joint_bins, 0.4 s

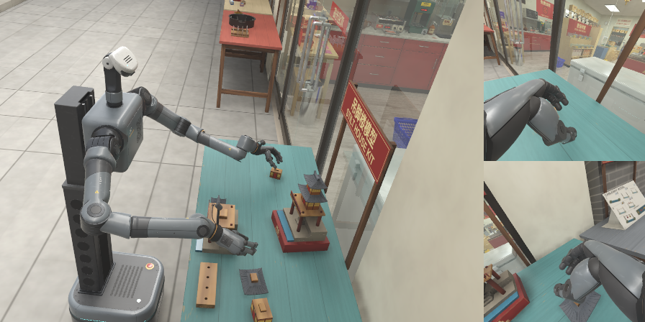R joints 13 74 -21 95 -135 25 -79, 653 -350 201, 60 56 -57, 69 -73 0, 29, tips 17 24 123, 26 70 125, 6 70 124, -13 40 66. L joints 34 34 -34 68 -4 -49 127, 781 319 136, 67 -29 -69, -40 -92 0, 47, tips 17 -15 123, 26 -78 124, 6 -78 125, -13 -40 67. Torso joints 708. Base. Camera 561 -1429 1273, 2 84 -55, 99 5 11

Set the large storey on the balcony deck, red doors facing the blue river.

128 128 128 128 128 128 128 78 128 128 128 128 128 128 128 128 128 128 128 128 128 129 135 97 101 150 169 124 128 128 128 128 128 128 128 128 128 128 128 128 128 128 128 128
